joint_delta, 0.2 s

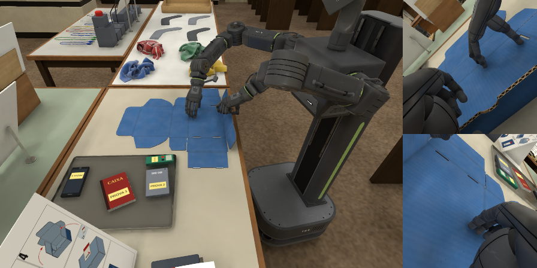R joints 92 57 -108 101 107 -39 -30, 517 -182 14, 2 2 -100, 44 90 3, 77, tips 13 -6 105, 18 83 105, 3 84 105, -10 84 102, -24 84 88. L joints 113 3 -118 123 52 -74 122, 407 -71 56, 13 -2 -99, -97 19 -14, 26, tips 14 -13 90, 13 -66 91, 5 -37 62, -8 -34 56, -18 -33 50. Torso joints 566. Base. Camera 689 704 642, -16 -74 -65, -98 21 1

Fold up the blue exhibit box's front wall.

R481497498490507511482485t500513501m501494501r500500500 L498498499493501504495499t500500500i500501500m501500501r500500500l500500500 T499 B500500500
